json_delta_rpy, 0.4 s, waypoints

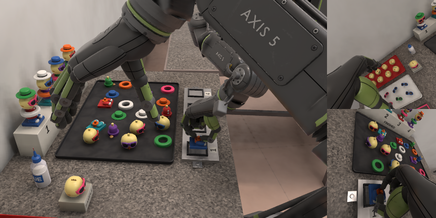R 356 25 39, 0 1 -100, 86 -51 -1, 5, tips 17 32 107, 19 60 108, 6 45 62, -10 42 56, -22 42 51. L 498 309 302, 0 0 -100, -100 0 0, 96, tips 15 12 123, 21 -106 124, 4 -106 125, -13 -107 122, -28 -104 102. Base. Camera 398 653 530, 7 -84 -54, -100 -8 0

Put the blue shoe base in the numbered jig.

{"right": {"position": {"x": 0.2, "y": -0.1, "z": -2.6}, "rotation": {"roll": 0.0, "pitch": 0.5, "yaw": -0.5}, "grip": 0.00, "thumb": {"thumb_x": 0.6, "thumb_y": 6.6, "thumb_z": -3.2}, "index": {"index_x": 1.3, "index_y": -7.0, "index_z": -3.9}, "middle": {"middle_x": 0.0, "middle_y": -0.4, "middle_z": 0.2}, "ring": {"ring_x": -0.1, "ring_y": 0.2, "ring_z": -0.1}, "little": {"little_x": 0.6, "little_y": -0.8, "little_z": 0.6}}, "left": {"position": {"x": 0.0, "y": -1.0, "z": 0.4}, "rotation": {"roll": 0.1, "pitch": -0.1, "yaw": 0.0}}, "base": {"forward": -0.1, "left": -0.1, "turn_left": 0.0}}
